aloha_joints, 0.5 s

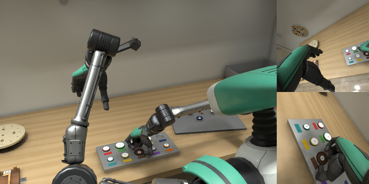R joints 102 17 -88 99 -125 75 -113, 536 93 856, -1 1 -100, 94 34 0, 27, tips 16 17 106, 16 76 107, 7 44 73, -10 40 64, -22 39 58. L joints 121 59 -49 102 84 -115 38, 467 284 1185, 0 0 -100, -100 0 0, 96, tips 15 12 123, 21 -106 124, 4 -106 125, -13 -107 122, -28 -104 102. Torso joints 147. Base. Camera -242 613 1578, 75 -50 -44, -57 -82 -3
[2.116, 1.028, -0.852, 1.777, 1.463, -2.003, 0.660, 1.00, 0.015, 0.012, 0.123, 0.021, -0.106, 0.124, 0.004, -0.106, 0.125, -0.013, -0.107, 0.122, -0.028, -0.104, 0.102, 1.784, 0.299, -1.528, 1.735, -2.184, 1.312, -1.978, 0.29, 0.016, 0.017, 0.106, 0.016, 0.076, 0.107, 0.007, 0.044, 0.073, -0.010, 0.040, 0.064, -0.022, 0.039, 0.058, 0.147, 0.000, 0.000, 0.000]

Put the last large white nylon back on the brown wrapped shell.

[2.116, 1.027, -0.852, 1.777, 1.462, -2.002, 0.659, 1.00, 0.015, 0.012, 0.123, 0.021, -0.106, 0.124, 0.004, -0.106, 0.125, -0.013, -0.107, 0.122, -0.028, -0.104, 0.102, 1.809, 0.314, -1.504, 1.746, -2.152, 1.332, -1.995, 0.27, 0.016, 0.018, 0.106, 0.016, 0.076, 0.107, 0.007, 0.044, 0.074, -0.010, 0.041, 0.065, -0.022, 0.039, 0.059, 0.147, 0.000, 0.000, 0.000]
